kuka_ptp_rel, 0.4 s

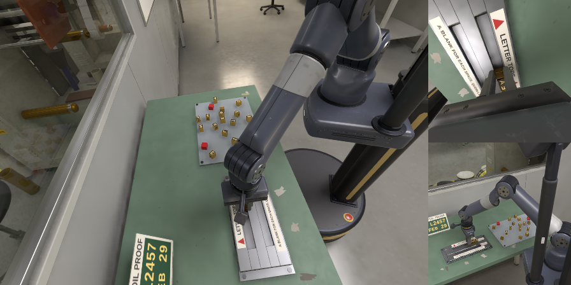R joints -62 61 65 0 53 -52, 323 493 27, 0 0 -100, 91 40 0, 20. Torso joints 527. Base. Camera 280 733 594, 27 -60 -75, -95 -30 -10

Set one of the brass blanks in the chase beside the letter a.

PTP_REL {A1 0.20, A2 -0.02, A3 0.66, A4 0.01, A5 -0.65, A6 -0.21}
GRIP(0.0)
